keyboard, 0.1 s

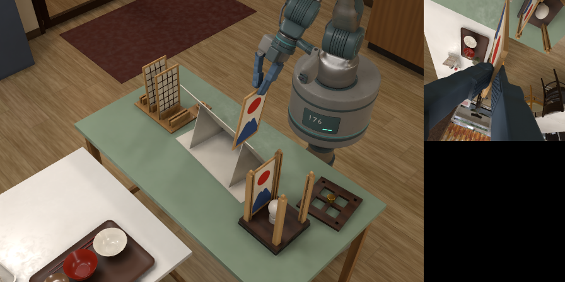R 132 922 1106, -40 88 -25, 72 14 -69, 4. Base. Camera 1467, 0 71 70, 100 1 0

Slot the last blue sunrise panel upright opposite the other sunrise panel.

> d19 r1 s19 k1 l1 x4
